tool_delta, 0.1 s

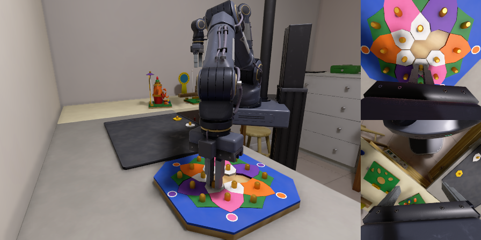R 108 23 1301, 0 100 0, -30 0 -95, 110. L 74 269 424, 1 100 0, 79 0 -61, 11. Base. Camera 304, -1 27 96, 100 2 0

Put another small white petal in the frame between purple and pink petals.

R500500500500500500500 L500500500500500500517 B500500500
